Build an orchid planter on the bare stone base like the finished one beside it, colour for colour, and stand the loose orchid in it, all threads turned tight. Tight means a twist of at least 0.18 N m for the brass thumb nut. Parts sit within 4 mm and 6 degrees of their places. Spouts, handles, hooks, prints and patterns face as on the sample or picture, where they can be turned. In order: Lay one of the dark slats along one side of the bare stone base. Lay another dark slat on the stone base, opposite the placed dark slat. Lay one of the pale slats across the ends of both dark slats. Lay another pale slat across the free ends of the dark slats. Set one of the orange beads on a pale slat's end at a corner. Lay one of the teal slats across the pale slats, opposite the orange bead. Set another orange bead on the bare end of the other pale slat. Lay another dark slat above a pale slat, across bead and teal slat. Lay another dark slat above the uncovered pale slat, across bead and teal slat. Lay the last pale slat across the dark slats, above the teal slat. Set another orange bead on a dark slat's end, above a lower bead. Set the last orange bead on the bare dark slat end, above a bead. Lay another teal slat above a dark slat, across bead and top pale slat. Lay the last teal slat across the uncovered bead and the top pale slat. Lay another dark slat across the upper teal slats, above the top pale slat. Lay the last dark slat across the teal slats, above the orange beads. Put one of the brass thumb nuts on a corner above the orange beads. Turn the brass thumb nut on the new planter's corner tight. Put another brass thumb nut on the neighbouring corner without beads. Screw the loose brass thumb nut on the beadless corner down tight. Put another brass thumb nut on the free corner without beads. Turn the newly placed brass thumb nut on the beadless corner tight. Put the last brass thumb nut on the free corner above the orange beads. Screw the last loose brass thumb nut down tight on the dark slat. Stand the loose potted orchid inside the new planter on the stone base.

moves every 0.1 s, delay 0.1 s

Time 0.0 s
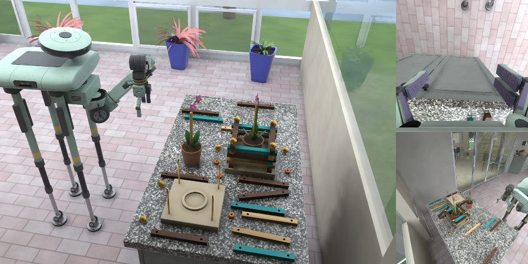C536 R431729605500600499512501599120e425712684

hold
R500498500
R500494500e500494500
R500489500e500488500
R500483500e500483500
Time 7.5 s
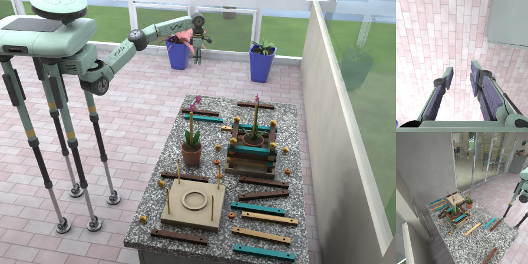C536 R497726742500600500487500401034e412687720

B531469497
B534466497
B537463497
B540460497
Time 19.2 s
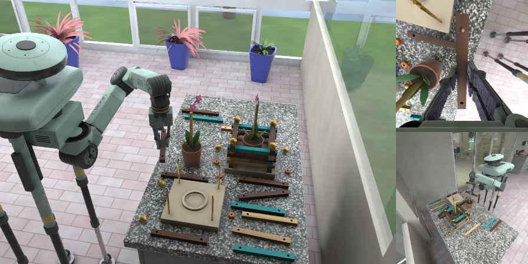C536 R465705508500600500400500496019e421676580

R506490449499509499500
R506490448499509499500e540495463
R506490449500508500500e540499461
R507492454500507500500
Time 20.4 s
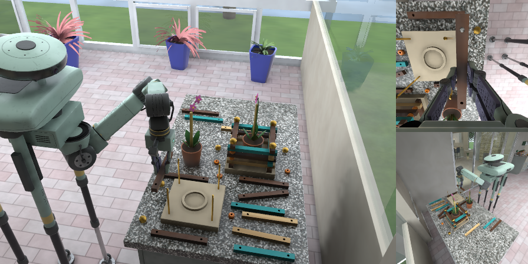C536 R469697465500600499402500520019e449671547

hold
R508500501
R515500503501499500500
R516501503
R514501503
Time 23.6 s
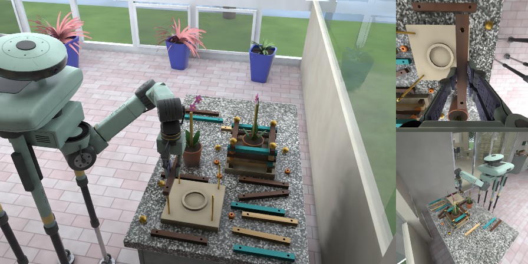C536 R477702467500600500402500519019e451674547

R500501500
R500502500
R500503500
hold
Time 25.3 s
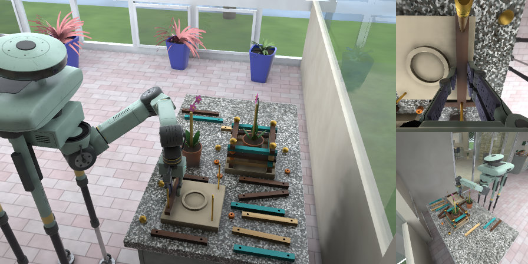C536 R477728467500600500402500519019e454686552

R500502500
hold
hold
R500500500
R500500500500500500510
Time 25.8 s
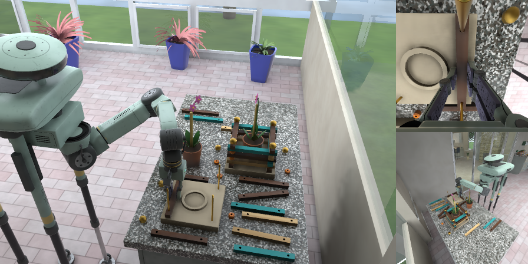C536 R477730467500600500402500519019e455687553

hold
hold
hold
R500499500
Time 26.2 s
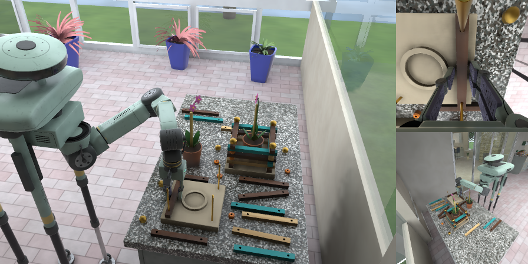C536 R477730467500600500402500519029e455687553

R500492500
R500484500
R499476500
R498471502
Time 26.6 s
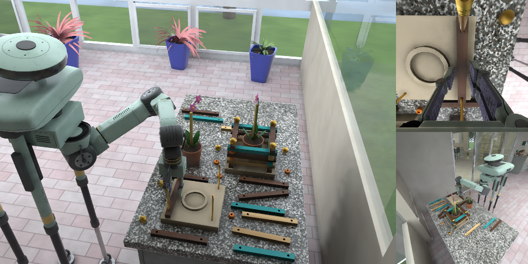C536 R477727467500600500402500519029e454685552

R494473507500498500500
R489479514500497500500
R482485523500495500500
R477491531500492500500
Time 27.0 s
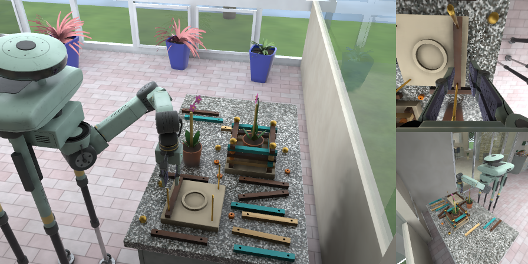C536 R474715471500600500401500516029e451680553

R478497539500490500500
R482500545500489501500
R487503549500489501500
R493504552500488501500
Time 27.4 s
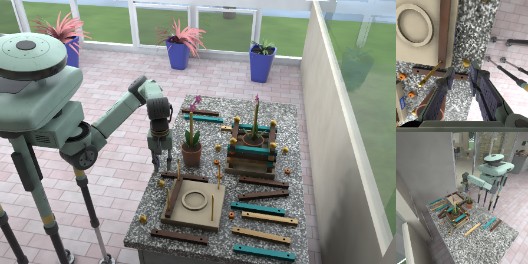C536 R466714489501600499400501501029e440681568

R498504552501488501500e463510532
R500505554501487501500e453499528
R501505553501488500500e453499524
R501505553500488500500e458505521
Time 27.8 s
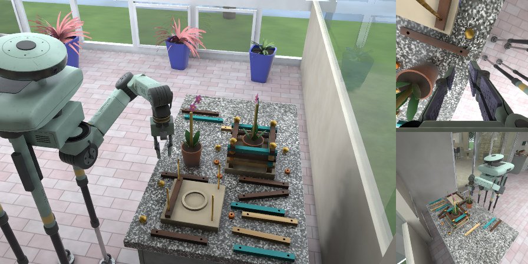C536 R465715512500600500402500482029e423685583

R502505553500488500500e456499516
R503505553501487500500e459497512
R504504553501487500500e468503509
R507504552501487500500
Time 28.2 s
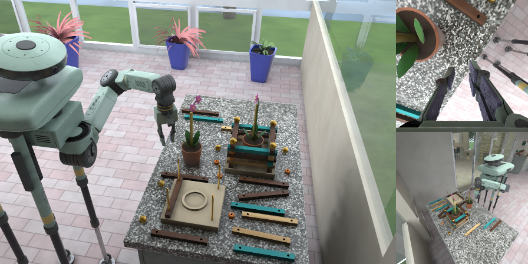C536 R467717534500600499406500465029e405685591

R511505552501485500500e478498503
R514505550500484500500e480489499
R517505550500483500500e489492498
R519505549501482500500
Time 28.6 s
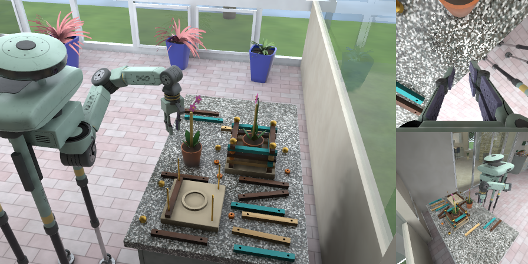C536 R473720556500600499417499445029e395685593

R521505549501482500500
R522504548501482499500
R522505547501482499500
R522505547501482500500
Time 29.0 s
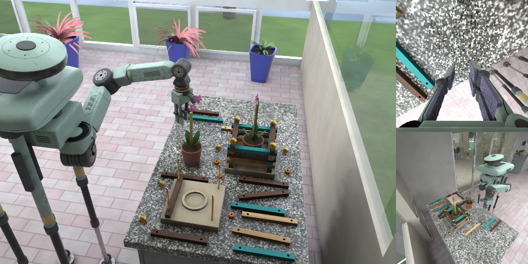C536 R482722577500600499434499425029e396685593

R522505548501481500500
R523505547501482499500
R523505546501482499500
R522505544501483500500
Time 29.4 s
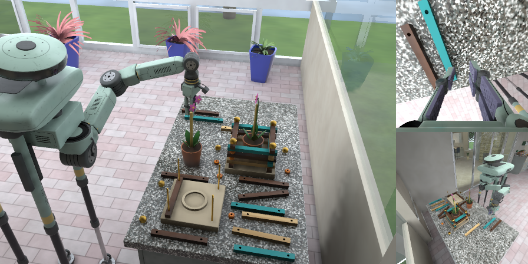C536 R492724598500600499457499410029e404687592

R519504539502485500500
R516504533502487499500
R513503523501491499500
R510502514501494499500
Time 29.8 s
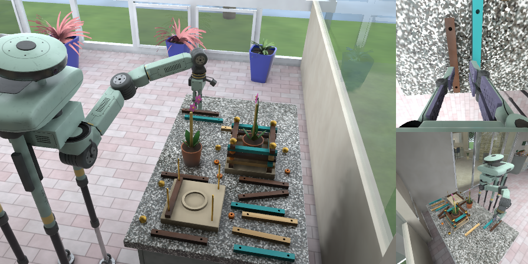C536 R499725614500600499478499402029e415688588

R506501506
hold
hold
R501500499500500500500
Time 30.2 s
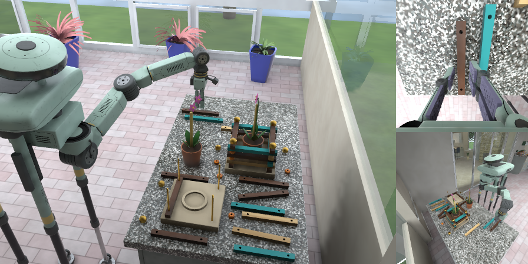C536 R501726617500600500481500402029e419689587

hold
hold
R500509500500500500506
R500518501
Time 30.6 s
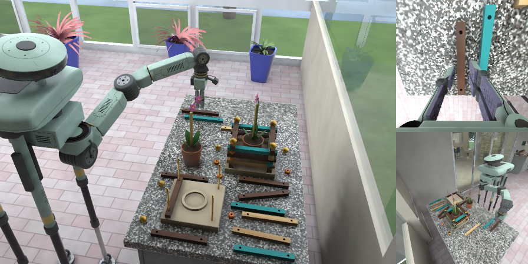C536 R501726617500600500481500402029e419689587

R499522502
R499521501
R499516501
R500510500
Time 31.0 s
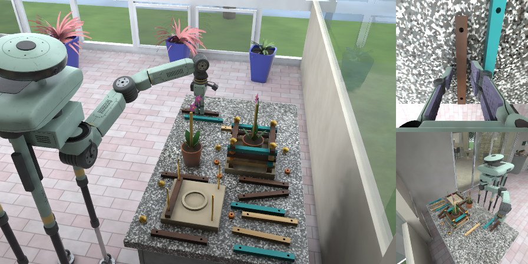C536 R501735617500600500481500402035e417693589

R501505500
hold
R500500500
hold
R500500500500500500465
R500500500
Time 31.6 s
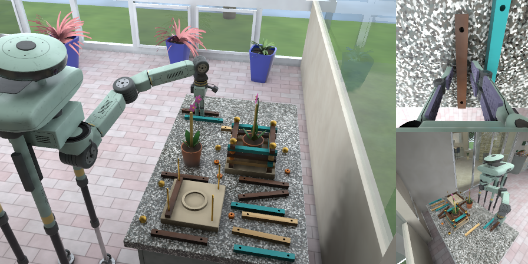C536 R501737617500600500481500402035e417694590

hold
hold
hold
hold
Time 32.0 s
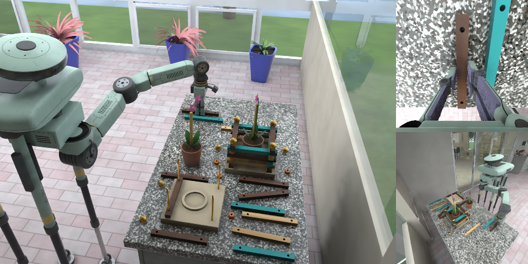C536 R501737617500600500482500402019e417694590

hold
hold
R500499500
R500492500
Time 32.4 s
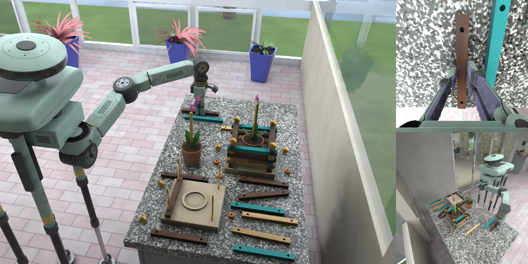C536 R501737617500600500482500402019e417694590

R500484499
R499476497500499500500
R497472495500498500500
R493472486500495500500
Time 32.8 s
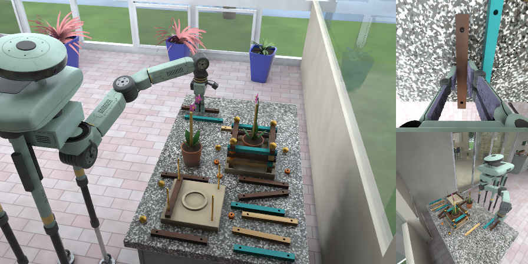C536 R501732617500600500482500402019e417691589

R489475477500493500500
R485479467500490500500
R482482459499488500500
R479486455499487501500e475493505
